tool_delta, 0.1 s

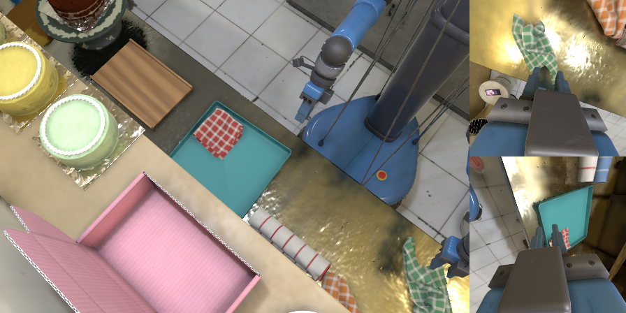R 142 1085 500, -33 84 -43, -50 -55 -67, 19. L 476 1087 64, -11 97 -21, -88 0 47, 34. Base. Camera 2078, -5 94 33, 100 5 0

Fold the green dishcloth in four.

L486510508500495499500 B500500500
